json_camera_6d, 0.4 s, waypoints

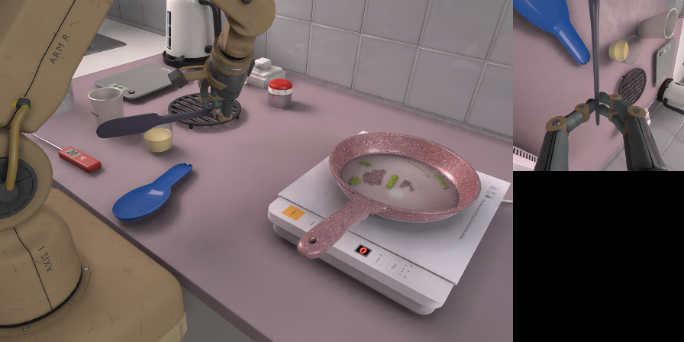R -76 -108 714, -29 43 85, -43 -86 29, 0, tips 0 -9 120, 10 5 121, -10 4 122. Camera 451, 3 -83 -55
{"arm": {"position": [-0.076, -0.108, 0.714], "rotation": [-0.856, 0.277, -0.435, -0.425, -0.857, 0.291], "gripper": 0.000, "thumb": [0.000, -0.009, 0.120], "index": [0.010, 0.005, 0.121], "middle": [-0.010, 0.004, 0.122]}}

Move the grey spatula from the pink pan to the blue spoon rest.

{"arm": {"position": [-0.122, -0.079, 0.787], "rotation": [-0.590, 0.407, -0.697, -0.597, -0.802, 0.037], "gripper": 0.000, "thumb": [0.000, 0.013, 0.108], "index": [0.010, -0.017, 0.107], "middle": [-0.010, -0.017, 0.110]}}
